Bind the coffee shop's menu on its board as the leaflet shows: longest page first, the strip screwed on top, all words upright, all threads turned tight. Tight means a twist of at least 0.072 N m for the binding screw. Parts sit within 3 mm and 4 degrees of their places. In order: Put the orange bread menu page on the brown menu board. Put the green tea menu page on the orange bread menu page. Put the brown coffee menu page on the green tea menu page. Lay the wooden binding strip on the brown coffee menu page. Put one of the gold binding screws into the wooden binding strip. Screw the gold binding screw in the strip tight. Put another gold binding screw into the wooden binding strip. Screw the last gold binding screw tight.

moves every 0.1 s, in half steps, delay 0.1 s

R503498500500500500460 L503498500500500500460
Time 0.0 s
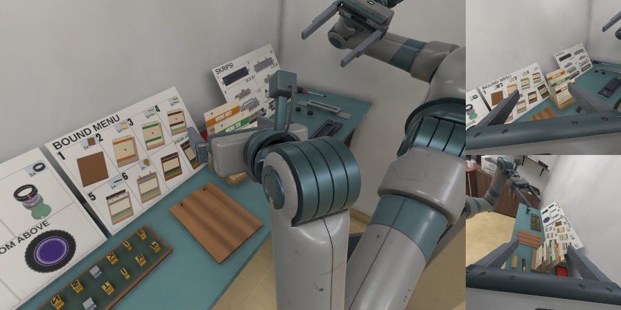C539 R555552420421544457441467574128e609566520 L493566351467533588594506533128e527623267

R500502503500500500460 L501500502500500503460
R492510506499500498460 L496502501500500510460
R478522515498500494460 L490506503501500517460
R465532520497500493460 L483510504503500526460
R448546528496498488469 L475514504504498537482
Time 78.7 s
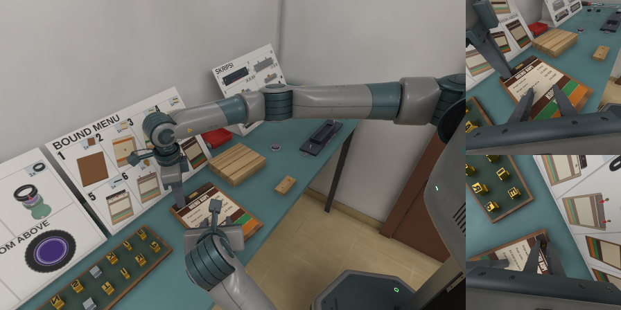C539 R452647374500600500468500595017e527585414 L481647356495564577600500506050e539658268

R503498500500358500500
R503498500500358500500e498500494
R503498500500358500500
R503498500500360500500
R503498500500360500500
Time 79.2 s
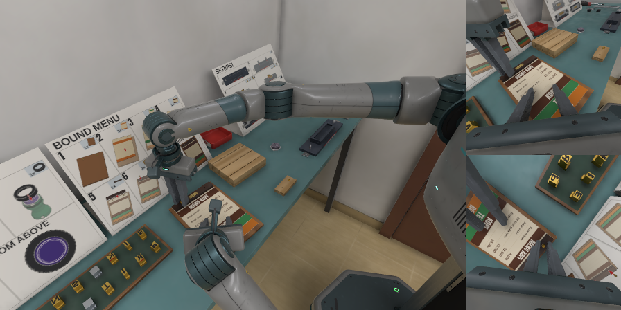C539 R452647374500600500402500519017e527584414 L481647356495564577600500506050e539658268

R502498499500360500500
R502498499500358500500
R503498500502358499500
R503498500502358499500
R503496500500358500500
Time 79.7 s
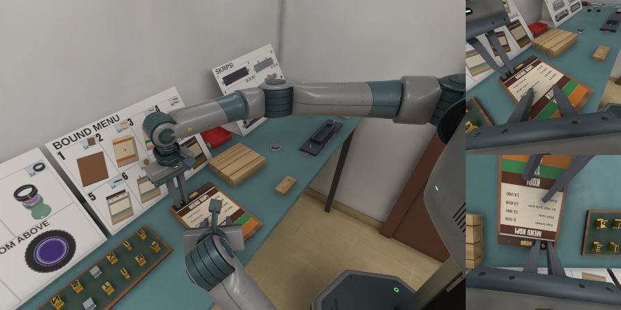C539 R452647374500600500434500425017e527583414 L481647356495564577600500506050e539658268

R503498500500366500500
R503498500500406500500
R502498499500450500500
R502498499
hold
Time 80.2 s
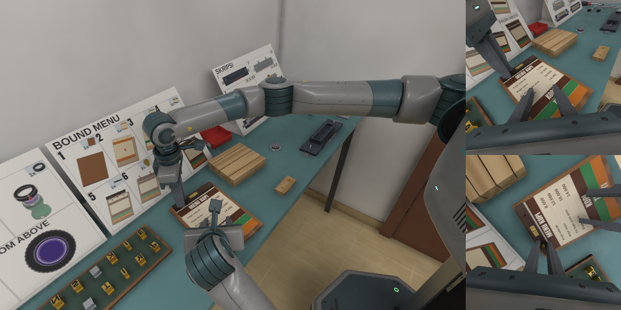C539 R452647374500600500511500401017e527581414 L481647356495564577600500506050e539658268

hold
hold
R503498500500500500483
hold
hold
hold
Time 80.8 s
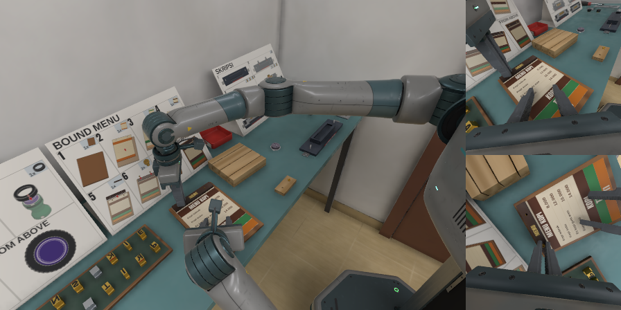C539 R452647374500600500512500401008e527581414 L481647356495564577600500506050e539658268

R503498500500526500500
R503498500500570500500
R503498500500610500500
R503498500500632500500
R503498500500638500500e497512490
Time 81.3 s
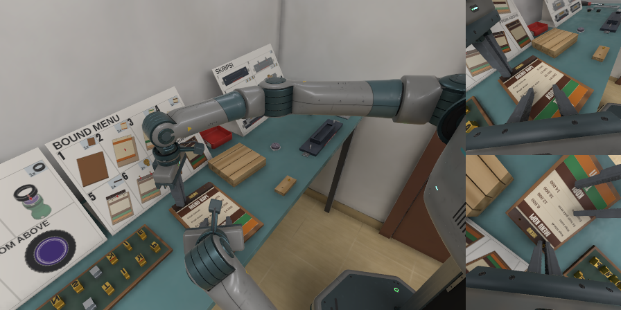C539 R452647374500600500470500405008e527582414 L481647356495564577600500506050e539658268

R503498500500640500500
R503498500500640500500
R503498500500642500500
R503498500500642500500
R503498500500642500500
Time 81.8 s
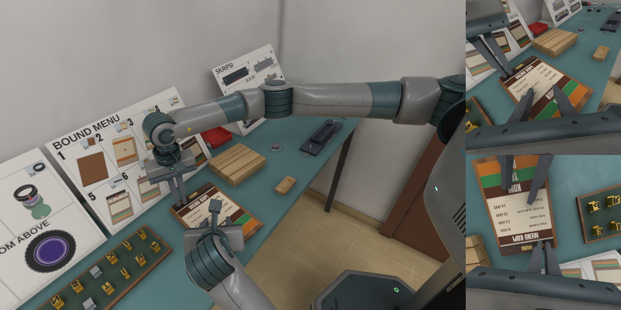C539 R452647374500600500405500468008e527583414 L481647356495564577600500506050e539658268

R503498500500640500500
R503498500500640500500
R503498500500642500500
R503498500500642500500e501514492
R503498500500642500500
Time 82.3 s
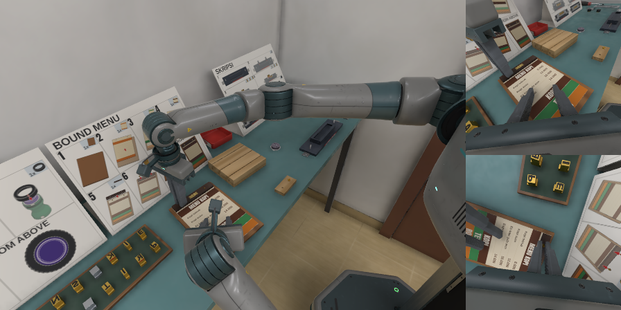C539 R452647374500600500425500566008e527584414 L481647356495564577600500506050e539658268

R503498500500642500500
R503498500500640500500
R503498500500640500500
R503498500500640500500
R503496500500642500500
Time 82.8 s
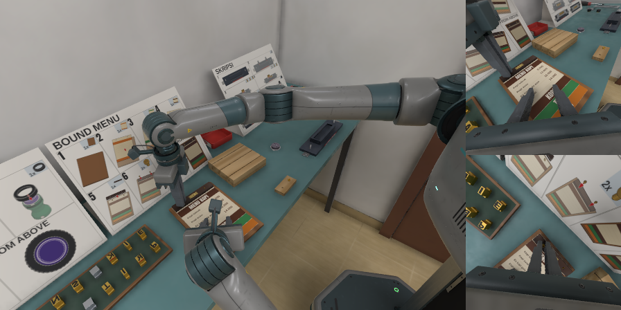C539 R452647374500600500519500598008e527587413 L481647356495564577600500506050e539658268

R503496500500642500500
R503496500500642500500e498514488
R503496500500642500500
R503496500500642500500
R502496499500640500500
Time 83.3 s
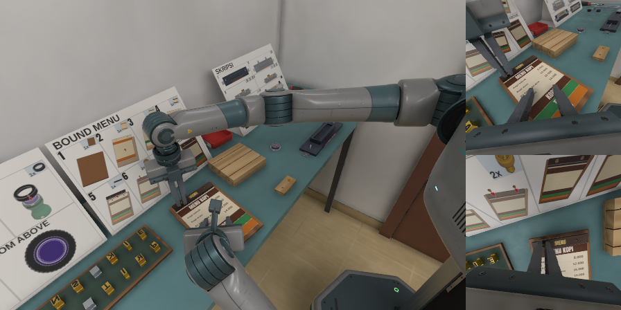C539 R452647374500600500595500532008e528589413 L481647356495564577600500506050e539658268

R503496497500640500500
R503496497500616500500
R504496499500572500500
R503496500500532500510
R503496500500510500509
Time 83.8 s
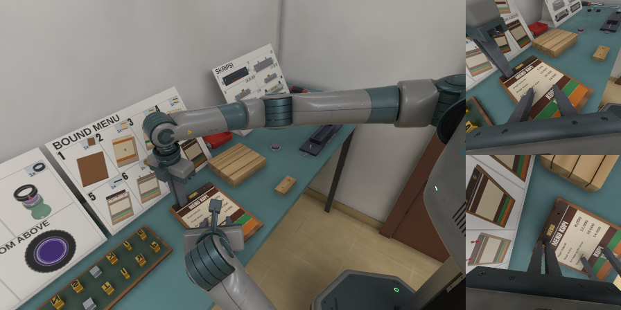C539 R452647374500600500583500444008e528591412 L481647356495564577600500506050e539658268

hold
hold
R503500500500474500500
R503500500500430500500
R503498500500390500500
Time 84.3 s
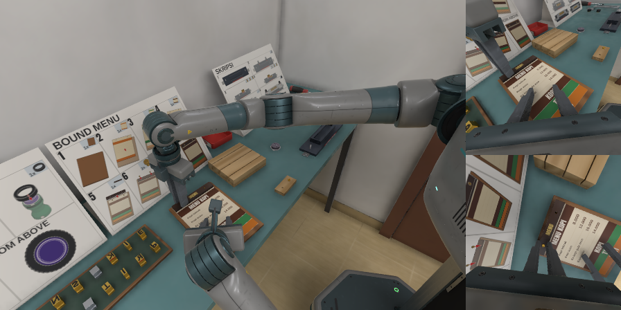C539 R452647374500600500583500445017e528591412 L481647356495564577600500506050e539658268

R503498500500368500500
R502498499500362500500
R503498500500360500500
R503498500500358500500
R503498500500358500500
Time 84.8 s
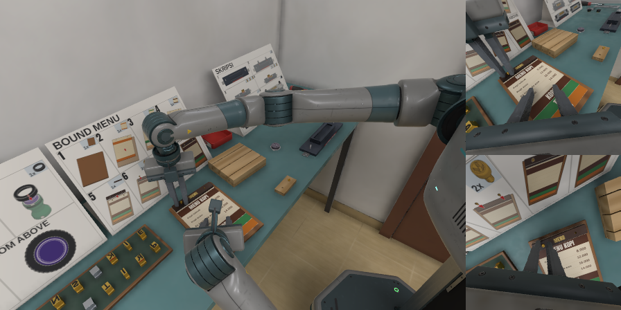C539 R452647374500600500595500532017e527589412 L481647356495564577600500506050e539658268

R502498499500358500500
R503498500500360500500
R503498500500360500500
R503498500498360501500e497500497
R503496500498358501500
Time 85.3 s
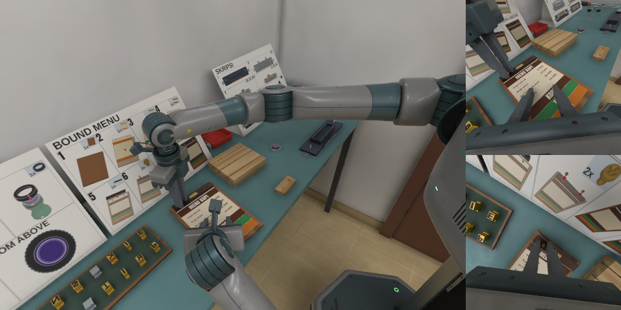C539 R452647374500600501509499600017e527586413 L481647356495564577600500506050e539658268

R503498500500358500500
R503498500500358500500
R502498499500360500500
R503498500500360500500
R503498500500358500500
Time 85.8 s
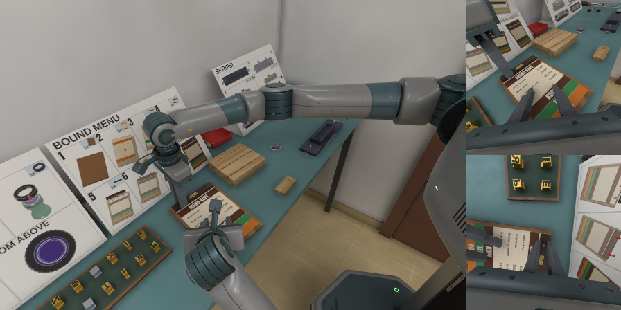C539 R452647374500600500425500566017e527585414 L481647356495564577600500506050e539658268

R503498500500358500500
R502498499500358500500
R502498499500360500500
R503498500502360499500
R503498500502358499500
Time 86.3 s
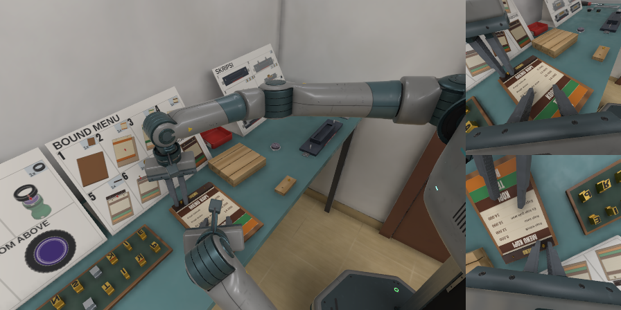C539 R452647374500600500409500458017e527583414 L481647356495564577600500506050e539658268

R503496500500358500500
R502496499500358500500
R503498500500360500500
R503498500500384500500
R503498500500428500500
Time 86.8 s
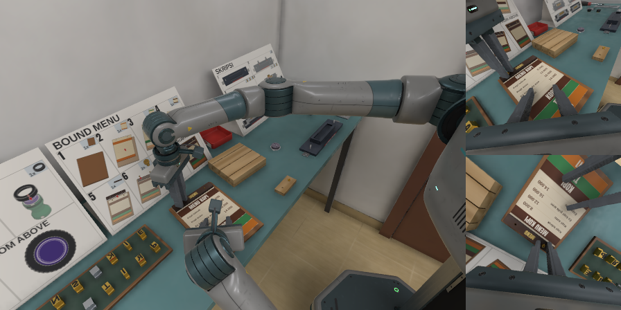C539 R452647374500600500490500400017e527581415 L481647356495564577600500506050e539658268

hold
hold
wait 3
R502500499
hold
R502500499500500500483
